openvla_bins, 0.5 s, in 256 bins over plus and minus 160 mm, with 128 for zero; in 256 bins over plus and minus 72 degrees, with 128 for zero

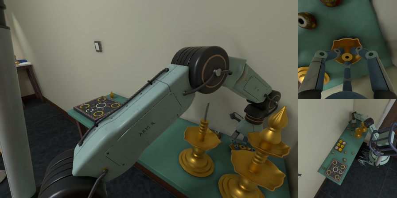R 415 220 600, 0 90 44, 97 10 -21, 19, tips 0 -18 146, 15 8 146, -15 9 146. Base. Camera 489, 0 -90 -44

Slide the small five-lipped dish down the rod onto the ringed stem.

124 96 111 128 128 128 7 128 127 129 130 130 129 127 129 130 128 128 128
